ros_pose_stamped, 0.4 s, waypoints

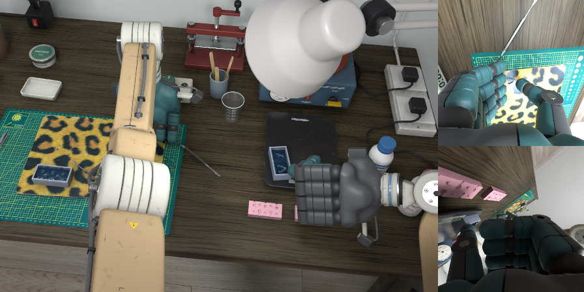R 582 50 106, 17 91 -37, -77 36 52, 43, tips 0 -98 180, 43 -29 118, 14 -29 118, -14 -29 118, -43 -29 118. L 719 346 36, -10 0 -100, -99 3 10, 20, tips 0 25 180, 43 -22 183, 14 -22 183, -14 -22 183, -43 -22 183. Camera 99 169 855, 60 2 -80, 9 -100 4
right_pose: {position: {x: 0.5816, y: 0.0496, z: 0.1060}, orientation: {x: -0.318, y: 0.764, z: 0.470, w: 0.306}}
right_gripper: {position: 0.0427}
right_thumb: {thumb_x: 0.0000, thumb_y: -0.0978, thumb_z: 0.1799}
right_index: {index_x: 0.0427, index_y: -0.0293, index_z: 0.1181}
right_middle: {middle_x: 0.0142, middle_y: -0.0293, middle_z: 0.1181}
right_ring: {ring_x: -0.0142, ring_y: -0.0293, ring_z: 0.1181}
right_little: {little_x: -0.0427, little_y: -0.0293, little_z: 0.1181}
left_pose: {position: {x: 0.7191, y: 0.3465, z: 0.0365}, orientation: {x: 0.694, y: -0.718, z: -0.034, w: 0.036}}
left_gripper: {position: 0.0204}
left_thumb: {thumb_x: 0.0000, thumb_y: 0.0246, thumb_z: 0.1797}
left_index: {index_x: 0.0427, index_y: -0.0215, index_z: 0.1834}
left_middle: {middle_x: 0.0142, middle_y: -0.0215, middle_z: 0.1834}
left_ring: {ring_x: -0.0142, ring_y: -0.0215, ring_z: 0.1834}
left_little: {little_x: -0.0427, little_y: -0.0215, little_z: 0.1834}

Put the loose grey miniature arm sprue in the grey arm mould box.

right_pose: {position: {x: 0.5813, y: 0.0492, z: 0.1045}, orientation: {x: -0.315, y: 0.765, z: 0.473, w: 0.303}}
right_gripper: {position: 0.0442}
right_thumb: {thumb_x: 0.0000, thumb_y: -0.0990, thumb_z: 0.1794}
right_index: {index_x: 0.0427, index_y: -0.0292, index_z: 0.1185}
right_middle: {middle_x: 0.0142, middle_y: -0.0292, middle_z: 0.1185}
right_ring: {ring_x: -0.0142, ring_y: -0.0292, ring_z: 0.1185}
right_little: {little_x: -0.0427, little_y: -0.0292, little_z: 0.1185}
left_pose: {position: {x: 0.7189, y: 0.3468, z: 0.0299}, orientation: {x: 0.694, y: -0.718, z: -0.033, w: 0.035}}
left_gripper: {position: 0.0166}
left_thumb: {thumb_x: 0.0000, thumb_y: 0.0248, thumb_z: 0.1800}
left_index: {index_x: 0.0427, index_y: -0.0220, index_z: 0.1833}
left_middle: {middle_x: 0.0142, middle_y: -0.0220, middle_z: 0.1833}
left_ring: {ring_x: -0.0142, ring_y: -0.0220, ring_z: 0.1833}
left_little: {little_x: -0.0427, little_y: -0.0220, little_z: 0.1833}
